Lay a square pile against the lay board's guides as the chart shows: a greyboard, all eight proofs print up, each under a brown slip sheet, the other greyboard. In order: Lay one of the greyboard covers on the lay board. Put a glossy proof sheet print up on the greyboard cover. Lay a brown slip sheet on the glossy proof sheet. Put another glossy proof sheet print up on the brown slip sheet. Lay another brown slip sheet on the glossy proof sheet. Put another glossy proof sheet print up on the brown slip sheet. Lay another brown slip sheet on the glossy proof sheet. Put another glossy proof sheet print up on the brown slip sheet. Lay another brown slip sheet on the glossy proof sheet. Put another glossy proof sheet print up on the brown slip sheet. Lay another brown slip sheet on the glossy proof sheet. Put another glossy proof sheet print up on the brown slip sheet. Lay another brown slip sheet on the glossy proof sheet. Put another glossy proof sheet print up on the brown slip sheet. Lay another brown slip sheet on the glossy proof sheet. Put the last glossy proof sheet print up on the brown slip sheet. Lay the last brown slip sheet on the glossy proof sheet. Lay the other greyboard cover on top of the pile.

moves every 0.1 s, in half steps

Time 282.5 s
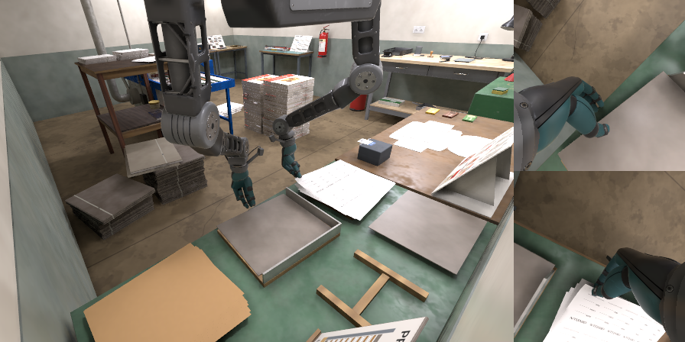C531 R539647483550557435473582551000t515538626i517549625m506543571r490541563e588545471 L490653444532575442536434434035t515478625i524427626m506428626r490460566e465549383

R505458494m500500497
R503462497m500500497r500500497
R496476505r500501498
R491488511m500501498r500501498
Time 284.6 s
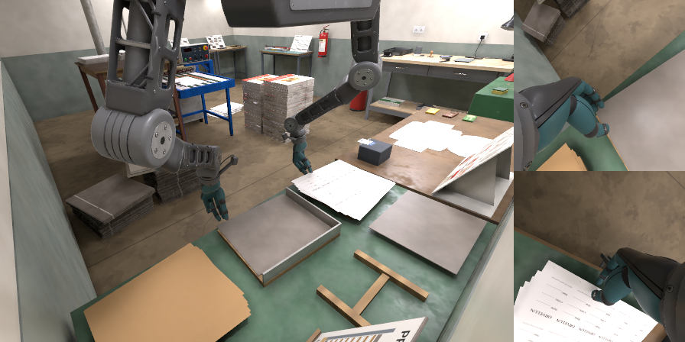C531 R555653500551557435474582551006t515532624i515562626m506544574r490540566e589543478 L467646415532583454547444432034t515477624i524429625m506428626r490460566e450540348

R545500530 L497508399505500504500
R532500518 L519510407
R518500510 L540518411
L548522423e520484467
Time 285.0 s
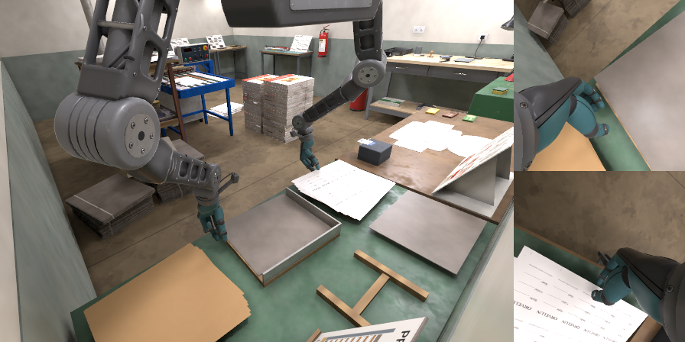C531 R562653504551557435473582551006t515532624i515561626m506544574r490540566e592542480 L471648394531584456548446431034t515477624i524429625m506428626r490460566e451533334

L541522451
L529516480
L524508502
L522502511
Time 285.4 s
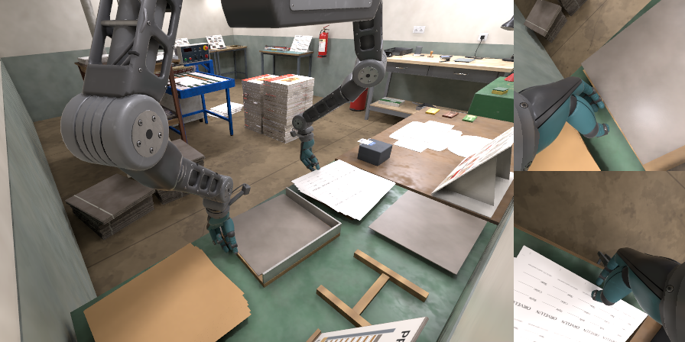C531 R562653504551557435473582551006t515532624i515561626m506544574r490540566e592542480 L478652388530584456548446431034t515477624i523429625m506428626r490460566e455532333

L518502510
L515500507
L502494501i502498500
L487488500
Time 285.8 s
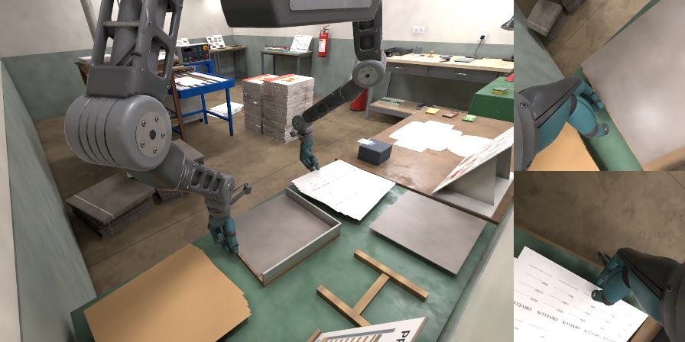C531 R562653504551557435473582551006t515532624i515561626m506544574r490540566e592542480 L478651388531584455548446431034t515477624i523429625m506428626r490460566e455533332

L472482521i502499500
L466480547498500499500
L474482579497500497500i500501500
L483486600494500495500
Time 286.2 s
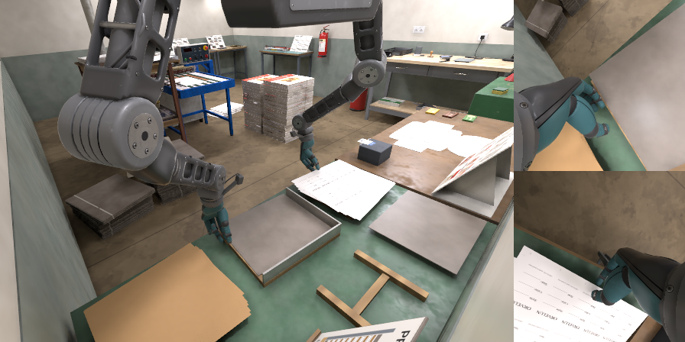C531 R562653504551557435473582551006t515532624i515561626m506544574r490540566e592542480 L472648398531584455548445431034t515477624i524428625m506428626r490460566e451534336

L491492612492500494500
L502498613492502494500
L518502611491502492500
L530504605491500495500e520536602
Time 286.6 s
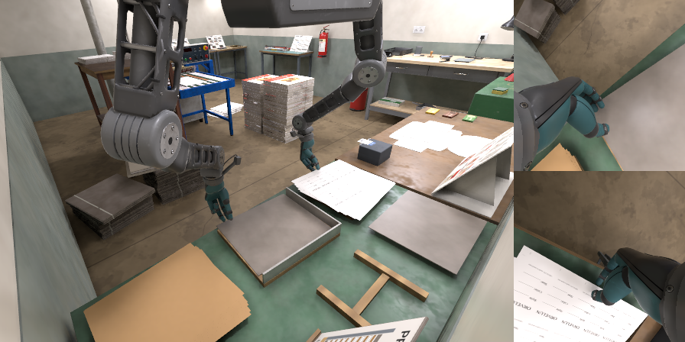C531 R562653504551557435473582551006t515532624i515561626m506544574r490540566e592542480 L472647421535579449544438435034t515477624i524429625m506428626r490460566e453544355

L553510590494500498500
L568516569
L566518539
L551516514
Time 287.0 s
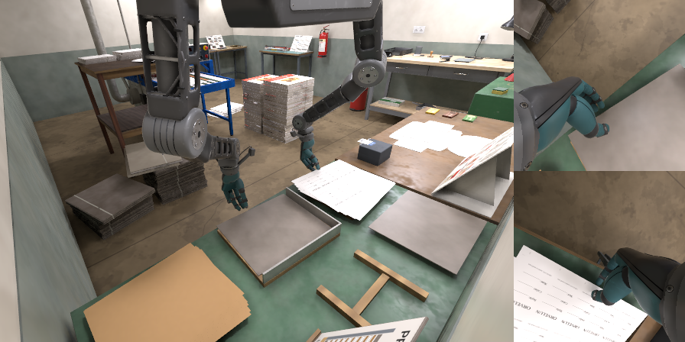C531 R562653504551557435474582551006t515532624i515561626m506544574r490540566e592542480 L485650437536577447544436437034t515477624i524429625m506428626r490460566e461548371

L537510489
L533504475
L526502472
L520502475
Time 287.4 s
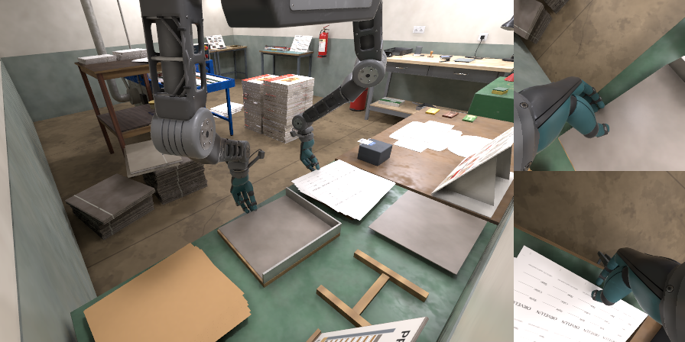C531 R562653504551557435473582551006t515532624i515561626m506544574r490540566e592542480 L492651433536577448544436436034t515477624i524429625m506428626r490460566e465548369

L511500486m500501499
hold
L500500500
L494496511m501503500
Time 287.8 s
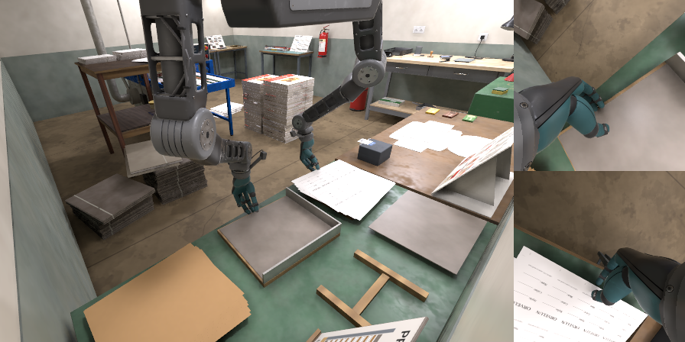C531 R562653504551557435473582551006t515532624i515561626m506544574r490540566e592542480 L493651432536578448544437436035t515477624i524428625m506427625r490460566e465548368

L487488525497500497500m501504500
L481480539494500495500m500501500
L483476543486500491500
L491474542480500486500
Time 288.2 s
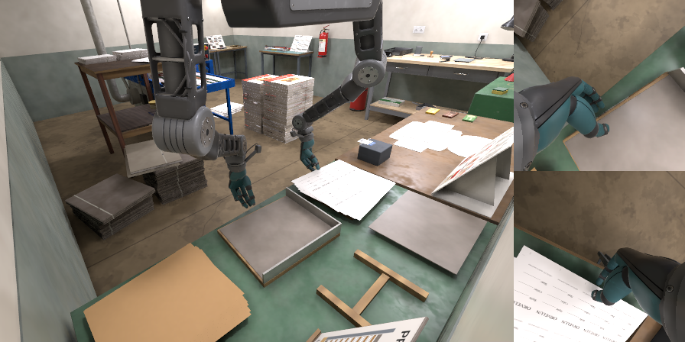C531 R562653504551557435473582551006t515532624i515561626m506544574r490540566e592542480 L490648439538573444542432440033t515477624i524429625m506430625r490460566e464549375

L498476534481500485500m500499500
L501482524485500487500
hold
L502498504
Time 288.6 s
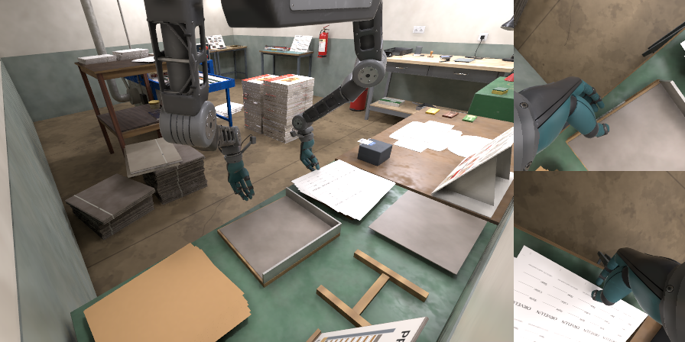C531 R562653504551557435473582551006t515532624i515561626m506544574r490540566e592542480 L490644444544563436535422448034t515477624i524429625m506429625r490460566e463549384

hold
hold
hold
L499498502497500500500
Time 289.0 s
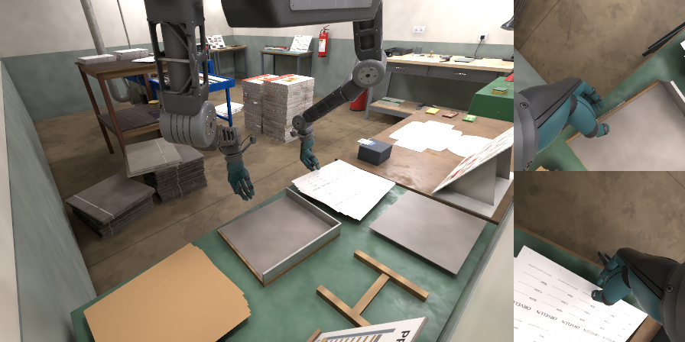C531 R562653504551557435473582551006t515532624i515561626m506544574r490540566e592542480 L490644444544563436536422448034t515477624i524429625m506429625r490460566e464549384

hold
L499500502500500500500
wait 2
Li500499500
Lt500504501i499495502m500504498
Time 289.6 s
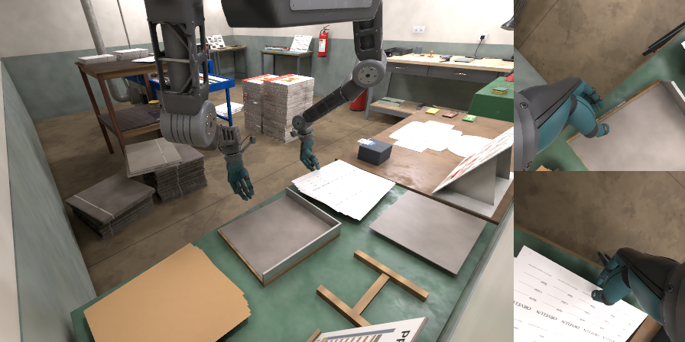C531 R562653504551557435473582551006t515532624i515561626m506544574r490540566e592542480 L489643444544563436536422448034t515477624i524429625m506429625r490460566e463549384

Lt500514502i497483503m499517487
Lt500526500i494474500m499526469
Lt500529498i493474497m500522461
Lt500521497i494483496m501509470
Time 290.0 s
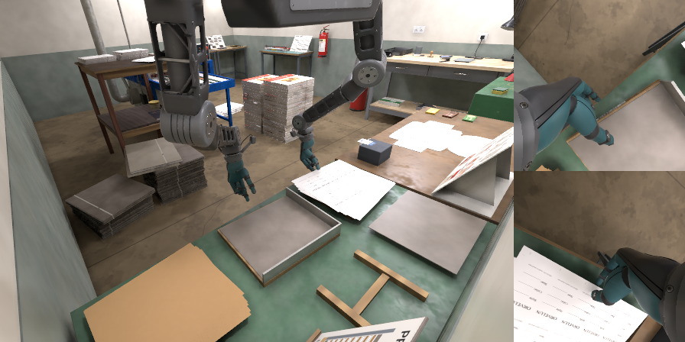C531 R562653504551557435473582551006t515532624i515561626m506544574r490540566e592542480 L489643444544563436536422448058t515502625i518402626m505455594r490460566e463549384

Lm501501481
Lm500500491
hold
R502500501t500504501i501494500 L498500499t500495501i500510501
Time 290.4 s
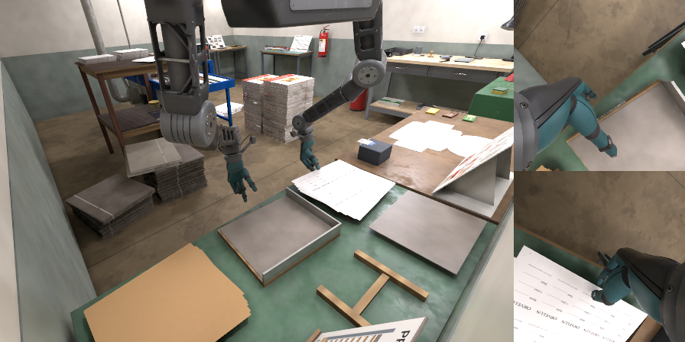C531 R562653504551557435473582551006t515532624i515561626m506544574r490540566e592542480 L489643444544563436536422448072t515512623i515394624m506457575r490460566e463549384

R506500499500506500500 L487500494500496500500t500484502i500517502
R508500499498510499500t500505500i501493500 L473500488497494500500t500485501i500515501
R506500499t500506499i501493499 L458500478496492499500t500488500i500513500
R502500501500502500500t500506500i501493499 L448500472496490499500t500491500i500511500
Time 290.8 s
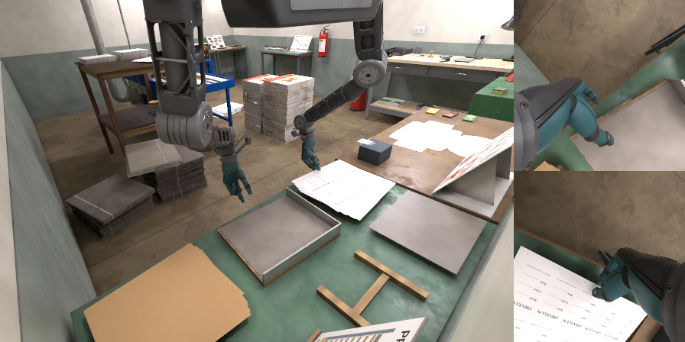C531 R563653504548556433476582552000t515537625i516554626m506544574r490540566e593542480 L484643442547562437537421451046t515496625i515413625m506457575r490460566e461549382

Ri501494499 L443502469494488501500t500488500i500512500e468496473
R501498498i500496499 L446502468494488501500t500489500i500512500
R500486500t500508497i501492497r500500499 L443502469496488499500t500490500i500512500
R501472498t500509497i501490497m500500497r500500497 L447504464496490499500t500491500i500508500
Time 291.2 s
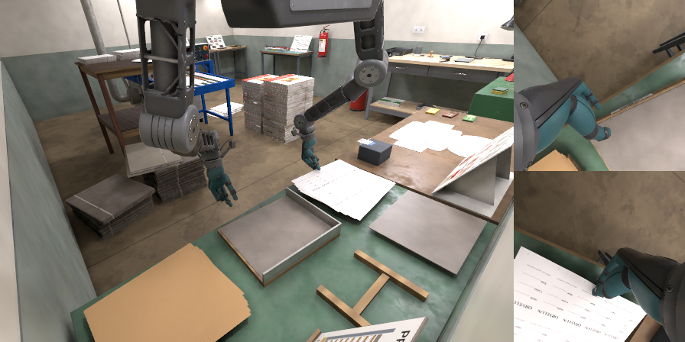C531 R563651504548556433476582552000t515538626i516553626m506544574r490540566e594542480 L472644435552559439542420458025t515483625i515428626m506457575r490460566e455548376

R503454497 L447504464497490500500t500491500i500506500
R505438494m500500497r500500497 L450504464497492500500t500500499i500503500
R509420486m500500497r500500497 L451504462496492499500t500496499i500508499m500500498r500500498
R514404480m500500497e572458494 L451504462496492499500t500495500i500502500m500499500r500501500
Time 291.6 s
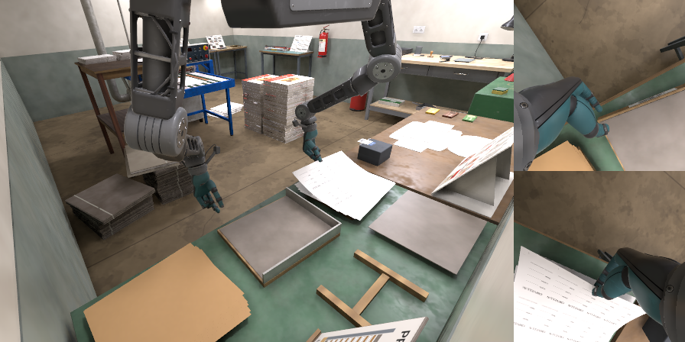C531 R564638503548557433476582552000t515538625i517551626m506544570r490540562e605537477 L461645426556558441544418463016t515477624i515435625m506457574r490460566e451546370

R522400474497500497500m500500497r500501498 L451504462497494500500t500496500r500500501
R528402466494500495500r500501498 L451506459499496502500t500497500m500500501r500500501
R530406455491500495500m500500498 L451506459499496502500
R534410450491500495500r500501499 L452506458
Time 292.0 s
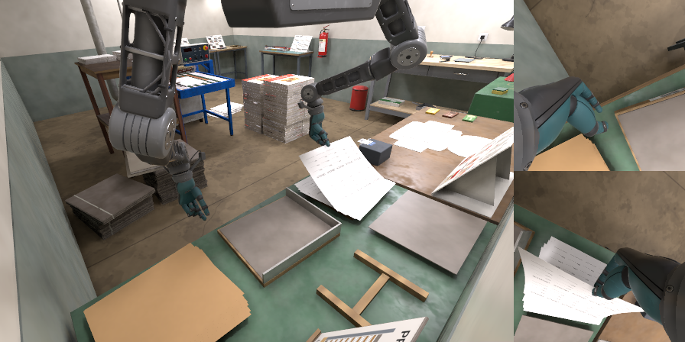C531 R569617495549554432477583550000t515538625i517551626m506544567r490541559e620526476 L451646418559557442546418466011t515472624i515436626m506457574r490460566e447544365

R536414447492500494500 L455508457
R537416442494500495500 L458512457
R535418438493500496500 L463516454
R528422435493500496500 L471518450
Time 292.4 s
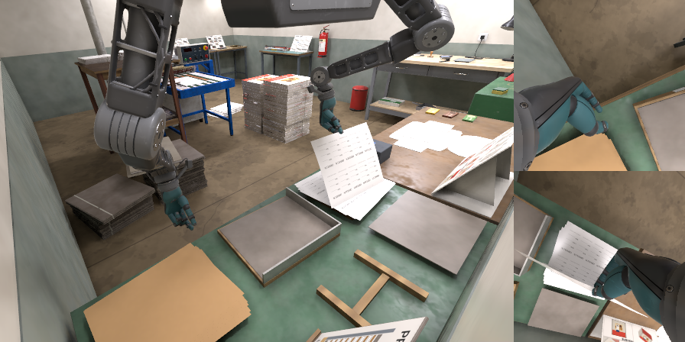C531 R577599483551550430480586547000t515538625i517551626m506544566r490542559e632513472 L442648408559557442546418466011t515472624i515436626m506457574r490460566e444542361

R502428434 L475522446
R474436434 L478522448
R448450431498502499500 L483518458500498500500
R433466427 L487514471
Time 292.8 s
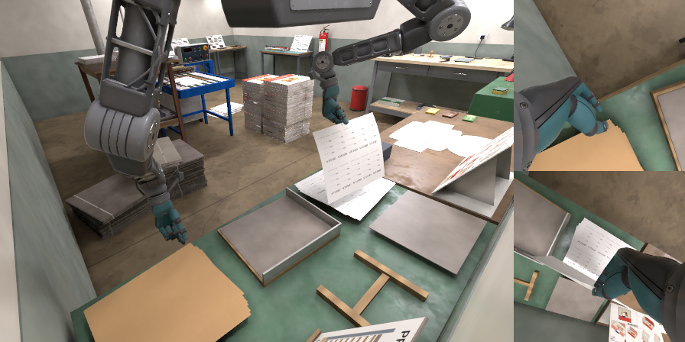C531 R573585469551549429481587546000t515538625i517551626m506544566r490542559e635509468 L437652397559557442546418466011t515472624i515436626m506457574r490460566e443541357

R426482426 L493508484500500500500
R422492428 L498502493
R419498428
R418500427
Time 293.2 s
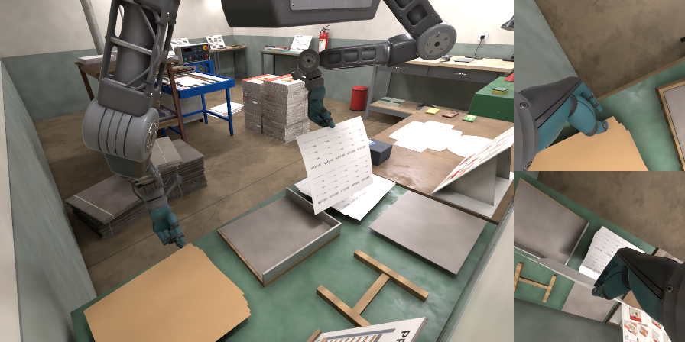C531 R556583453551548429481587546000t515538625i517552626m506544566r490542559e626523463 L436653395559557442546418466011t515472624i515436626m506457574r490460566e442541356

R419500428
R419500428499502502500
R418500430500502503500
R419502428
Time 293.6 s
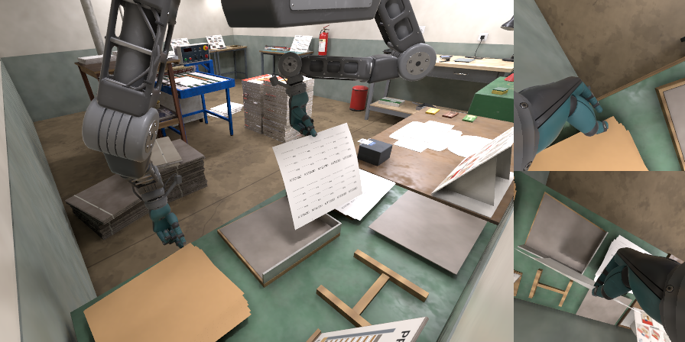C531 R539583437550549429481587546000t515538625i517552626m506544566r490542559e610536455 L436653395559557442546418466011t515472624i515436626m506457574r490460566e443541356

R419502428502500501500
R419502428502500501500
R418504430503500503500
R419504431e419528488
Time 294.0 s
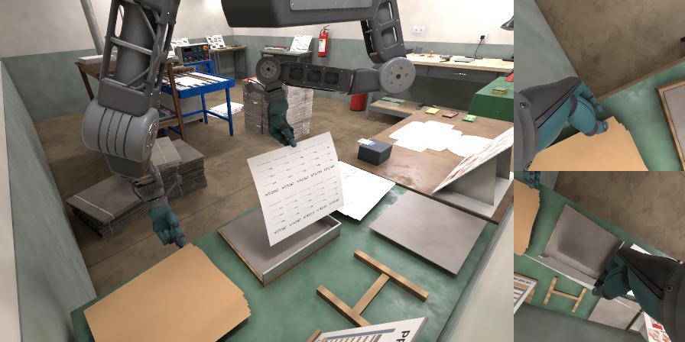C531 R521584421550550430480586547000t515538625i517552626m506544566r490542559e593543446 L436653395559557442546418466011t515472624i515436626m506457574r490460566e442541356

R426502436e422526516
R435504447502502501500e428520524
R453504459e447514524
R472502474500500503500e464510522
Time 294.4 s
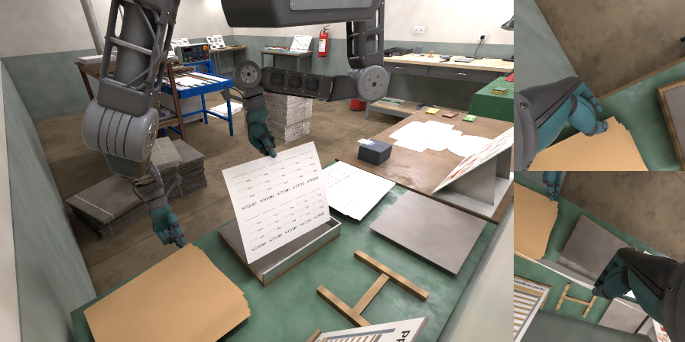C531 R507585409549552430480585549000t515538625i517552626m506544566r490542559e578548450 L436653395559557442546418466011t515472624i515436626m506457574r490460566e442541356

R486500489e481506520
Re490502518
R500500500
hold
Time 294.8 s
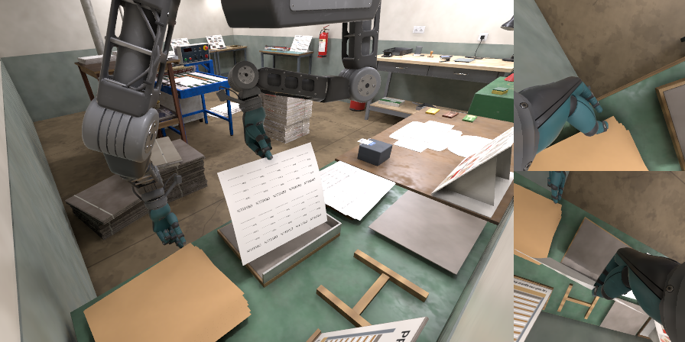C531 R506585408549552430479585549000t515538625i517552626m506544566r490542559e575549453 L436653395559557442546418466011t515472624i515436626m506457574r490460566e442541356

hold
R500500500
hold
hold
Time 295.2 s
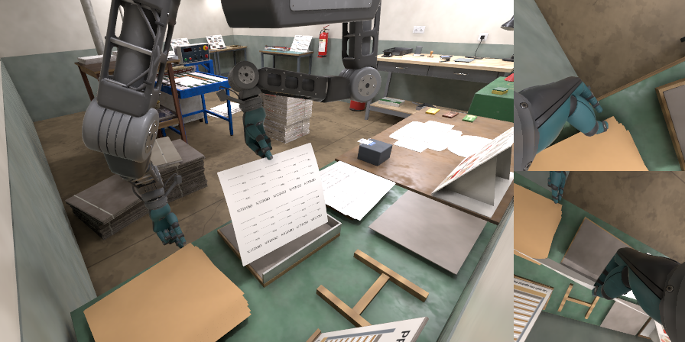C531 R506585408549552430478585549000t515538625i517552626m506544566r490542559e575549453 L436653395559557442546418466011t515472624i515436626m506457574r490460566e442541356

hold
hold
hold
hold
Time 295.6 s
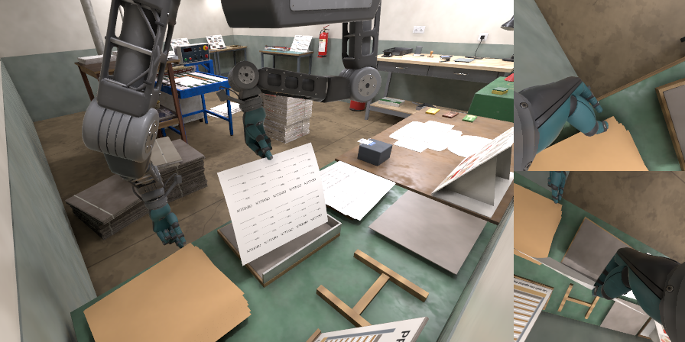C531 R506585408549552430478585549000t515538625i517552626m506544566r490542559e575549453 L436653395559557442546418466011t515472624i515436626m506457574r490460566e442541356

R500500500501500498500
hold
hold
hold
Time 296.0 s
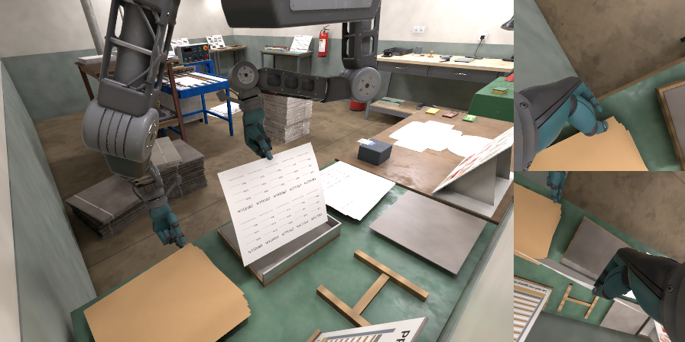C531 R506585408549552431479585549000t515538625i517552626m506544566r490542559e575549453 L436653395559557442546418466011t515472624i515436626m506457574r490460566e442541356

hold
hold
hold
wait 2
R502516501502500501500e498500522 L505502488500504500500t500498500i500503500
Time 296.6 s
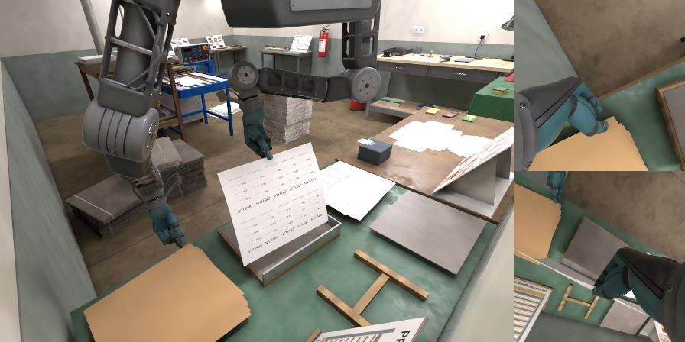C531 R506585408549553431479585549000t515538625i517552626m506544566r490542559e575549453 L436653395559557442546418466011t515472624i515436626m506457574r490460566e442541356

R503534503503498503500e497502542 L509504476500506500500t500496500i500506500
R511546509505496504500e500502557 L507504482t500496500
R519550515505496504500e509498552 L502502494t500496500i501506500
R526538522e522496536 Lt500496500i501506500
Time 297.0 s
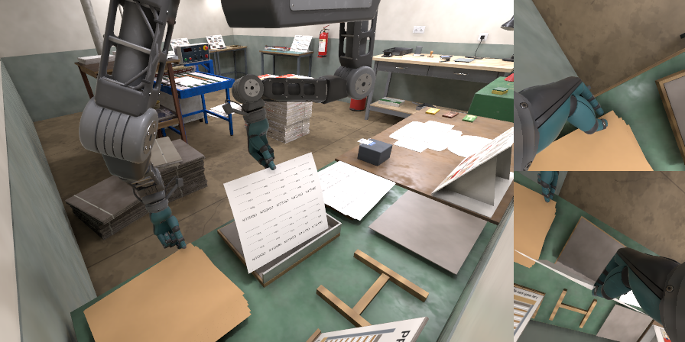C531 R509595410550556434476582551000t515538625i517551626m506544566r490542559e575549463 L438654392557557441545418465002t515467624i516443626m506457574r490460566e443540354

R530522520502500501500 Lt500496500i501506500
R526514519 Lt500496500i501506499
R516518521 Lt499496500i500504499
R489532532 Lt500496500i501505498
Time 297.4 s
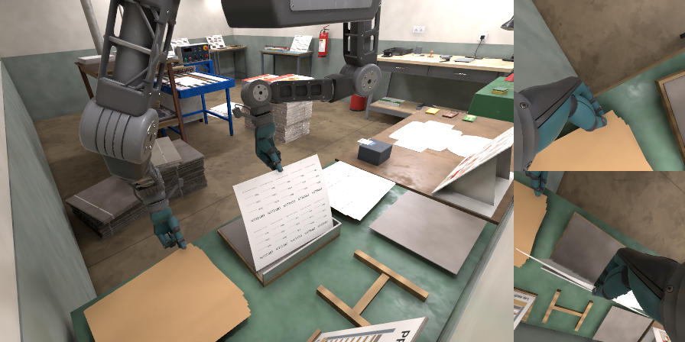C531 R513599415549557434475582552000t515538625i517551626m506544566r490542559e580548467 L438654392558557441545418465000t515463625i517448626m506457574r490460566e443540354

R463548545 Lt500495500
R447558558 L496496502t500494500i501504499
R445562561 L499492502t499499499i500504499
R450572557 L499484502
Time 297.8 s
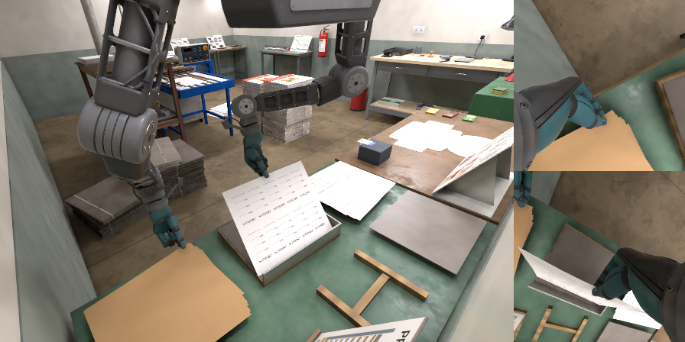C531 R502612427550556434475582551000t515538625i517551626m506544566r490542559e572548471 L438653392557557441545418465000t515463625i517448626m506457574r490460566e443540354

R456580550 L500474500i500505499
R466590542 L501464496
R472594534 L504458495t500497499i500501499
R478594526 L505458494t501490498i501506498m500500498r500500498
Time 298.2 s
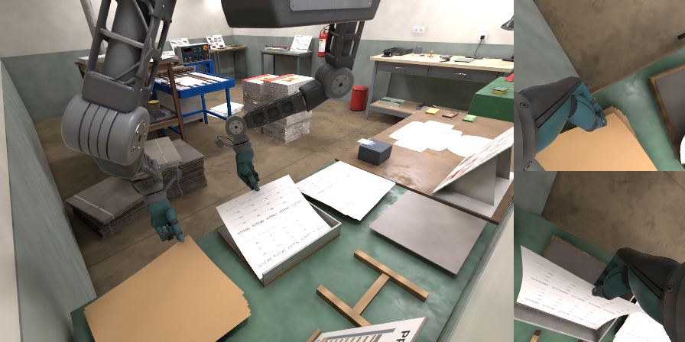C531 R495631435550556434476582551000t515538625i517551626m506544566r490542559e562549471 L438645392557557441545418465000t515464625i517451625m506457574r490460566e442537348

R486588520 L503464497m500500497r500500497
R494576511 L496476502m500500497r500500497
R500560503 L492486509t500491498m500500497r500500497
R503544500 L490494512i501507498m500500497r500500497
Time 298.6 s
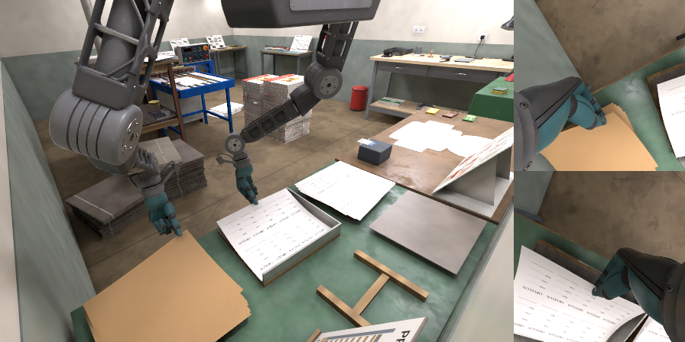C531 R494647437550556434476582551000t515538625i517551626m506544566r490542559e552548468 L437640393558557441545418465000t515462625i517450625m506457570r490460562e440535345

R503532500 L490500512m500500497
R503518500 L494500508m500500497r500499498
R502508501 Lm500499498
R503502500 Lr500499499
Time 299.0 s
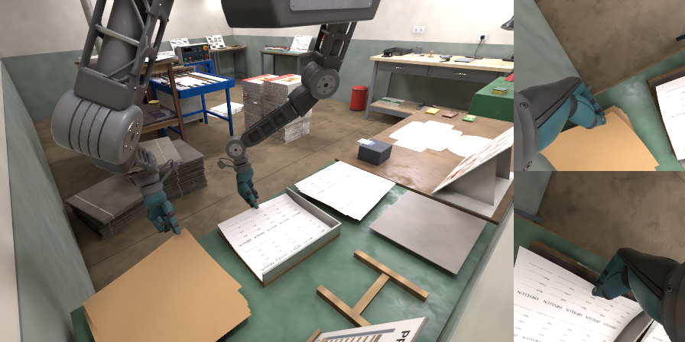C531 R494650437549556434475582552000t515538625i517551626m506544566r490542559e549548467 L436640394558557441545418465000t515461625i517449626m506456567r490459560e440536346

Lr500499499
hold
hold
R500498500 L499514502
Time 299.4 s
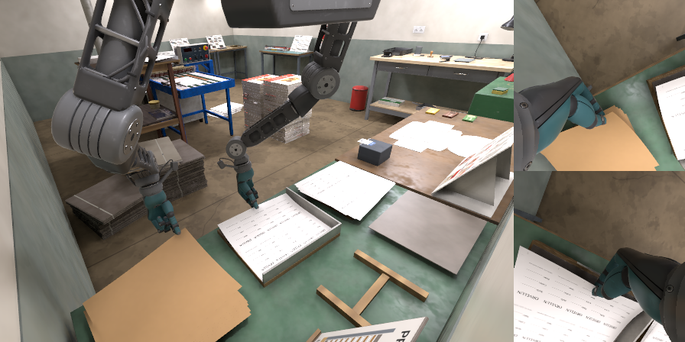C531 R494650437549557434475582552000t515538625i517551626m506544566r490542559e549548467 L436640394558557441545418465000t515461625i517449626m506456567r490458559e440536346

R500496500t500506498i500496499m500500502r500499502e501498508 L497530503t500497498i500503499m500500501r500501502
R500494500t500500499i500503500m500499505r500499505 L495550506t500505499i499493500m500501505r500501505
R497496503t500496499i499510500m500500506r500499506 L489562501t500510500i498484501m500500506r500501506
R495498506t500496499i498512501m500500506r500499505 L471552481t500510500i498485500m500500506r500501505
